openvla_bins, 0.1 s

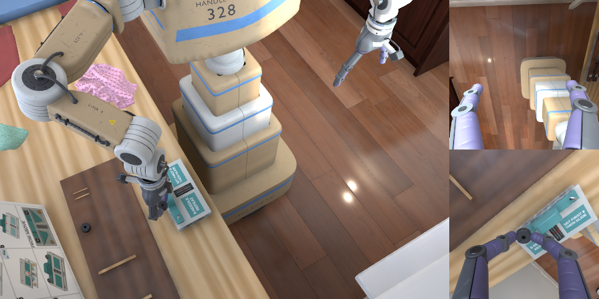R -157 138 1028, 1 49 87, 23 -85 48, 19, tips 0 -19 145, 0 17 146. L 349 -204 1048, 1 50 87, -87 44 -24, 126, tips 0 75 146, 0 -74 147. Base. Camera 1778, -1 -50 -86

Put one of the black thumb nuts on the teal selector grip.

137 132 132 129 125 123 10 128 128 128 128 128 128 128 128 128 128 128 128 255 128 128 128 128 128 128 128 128 128
